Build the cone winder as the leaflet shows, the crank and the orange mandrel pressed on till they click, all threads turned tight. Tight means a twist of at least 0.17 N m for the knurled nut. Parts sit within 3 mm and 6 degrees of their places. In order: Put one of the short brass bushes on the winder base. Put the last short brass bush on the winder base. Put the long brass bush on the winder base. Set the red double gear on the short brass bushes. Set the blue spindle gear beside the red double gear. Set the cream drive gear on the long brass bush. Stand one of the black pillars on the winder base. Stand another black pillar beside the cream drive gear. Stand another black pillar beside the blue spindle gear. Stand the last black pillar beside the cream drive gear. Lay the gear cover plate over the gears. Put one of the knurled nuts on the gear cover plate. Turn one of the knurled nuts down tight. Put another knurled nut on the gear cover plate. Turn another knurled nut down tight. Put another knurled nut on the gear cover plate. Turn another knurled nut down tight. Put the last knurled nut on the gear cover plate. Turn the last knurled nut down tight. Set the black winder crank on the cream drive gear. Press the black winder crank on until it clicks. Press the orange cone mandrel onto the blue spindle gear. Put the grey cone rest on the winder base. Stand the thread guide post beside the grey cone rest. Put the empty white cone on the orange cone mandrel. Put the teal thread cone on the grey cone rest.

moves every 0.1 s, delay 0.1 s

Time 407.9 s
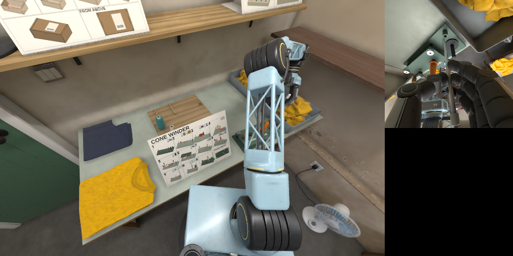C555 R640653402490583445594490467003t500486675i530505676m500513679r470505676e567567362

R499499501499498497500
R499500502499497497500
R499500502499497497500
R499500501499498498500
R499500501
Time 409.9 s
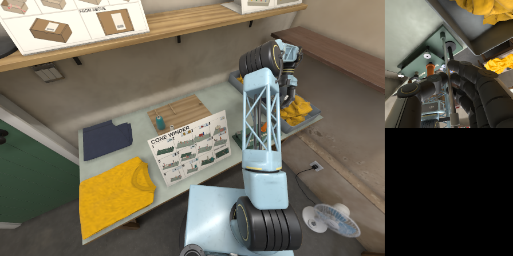C555 R640657403497582443595484472003t500486675i530505676m500512679r470505676e564569363

hold
hold
hold
hold
R500502500t500505499m500490496
R501505500t500503499i500501500m500491496r500501500
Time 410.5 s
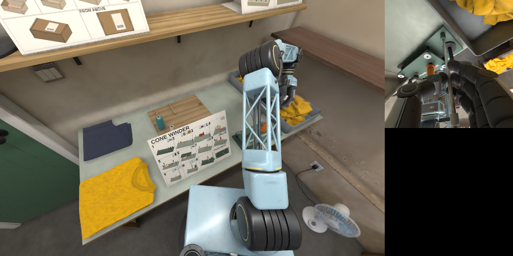C555 R640657403497582443595484472003t500486675i530505676m500512679r470505676e564569363

R501508500i500502501m500492497r500501501
R501509500t500502499m500493497r500502501
R500509500
R500509500
R500508500i500501500m500494498
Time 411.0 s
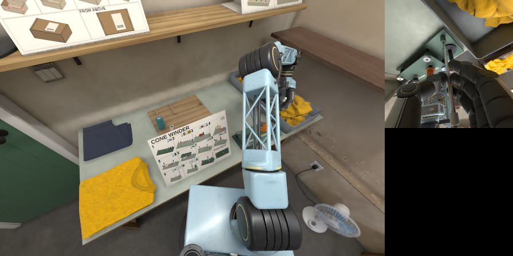C555 R640661403497582443595484472004t500485676i530507677m500512679r470507677e564571364

R500506500t500502499r500501500
R500503500
hold
Rm500495498
hold
R500501499t500502500m500496499
Rt500501500m500499500
Rt500499500m500501500
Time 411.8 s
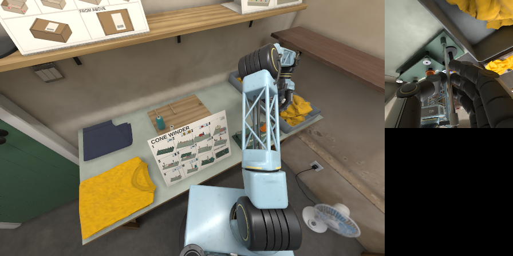C555 R640664403497582443595484472004t500485676i530508677m500512679r470508677e564572364

R500500500i500501500r500501500
Rt500499500i500502500m500501500r500502500
Rt500498500
Rt500496500i500504500m500503500r500504500
Rt500493500i500509501m500507500r500509501
Rt500490500i500513501m500510499r500513501
Rt500493500
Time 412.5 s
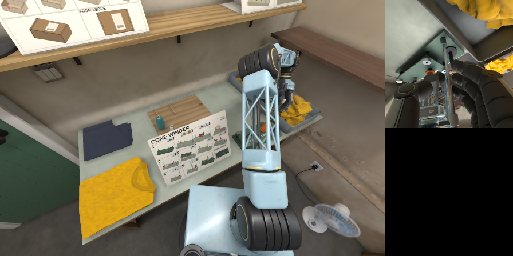C555 R640664403497582443595484472015t500479676i530514677m500518679r470514677e564572364

Rt500497500
Rt500499500i500503500r500503500
R500500501
R502500504
R503500508
R506500514
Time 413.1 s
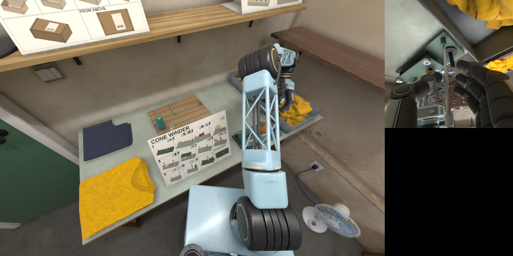C555 R641664404497582443595484472027t500474676i530523678m500524678r470523678e565572365

R508500519
R511500525
R511501527
R507501518
hold
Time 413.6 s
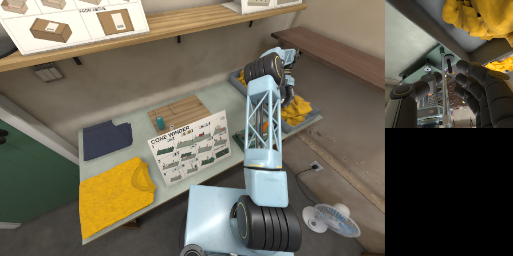C555 R645664414497582443595484472027t500474676i530523678m500524678r470523678e573582368

hold
hold
R501492500i500501500r500501500
R500483500e498496499
R500472499
